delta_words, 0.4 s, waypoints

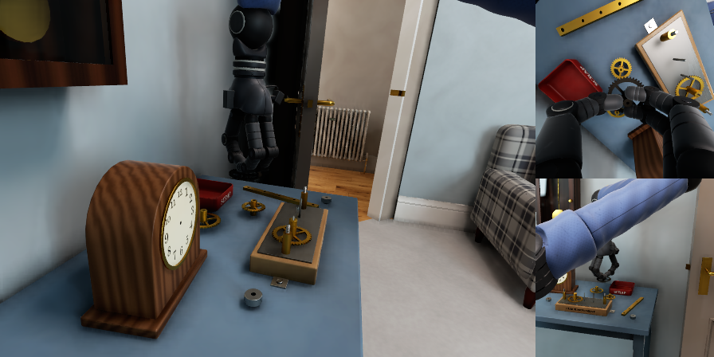R -33 187 610, 0 100 -1, 60 -1 -80, 0, tips 0 -14 158, 15 9 159, -15 9 159. Base. Camera 299, 2 32 95, 100 -7 0

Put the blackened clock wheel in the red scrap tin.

R left 70 down 3 away 61 tipaway 1 cw 32 close 1t500500500i500499500m500499500 B499500500
